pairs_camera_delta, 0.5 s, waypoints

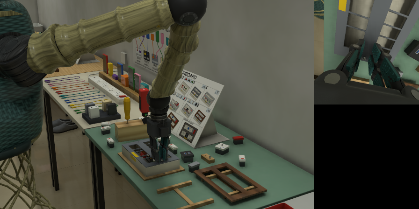R 9 195 1654, 2 95 33, 89 -16 42, 20. Base. Camera 789, -2 -95 -32

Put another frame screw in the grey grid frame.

position x=+11 y=-25 z=-3 grip=-1 | base forward=+0 left=+0 turn_left=+0.0
